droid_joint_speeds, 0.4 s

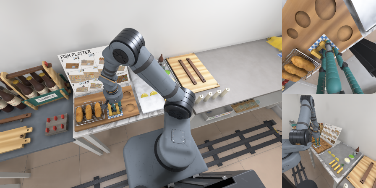R joints 25 -75 41 116 -6 26 43, 419 191 55, 0 0 -100, 1 -100 0, 35. Torso joints 861. Base. Camera 8 150 802, 53 -15 -84, -27 -96 0

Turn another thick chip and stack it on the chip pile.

[0.10, 0.00, -0.23, 0.15, -0.02, 0.09, -0.13, 0.73, 0.000, 0.000, 0.000, 0.000]
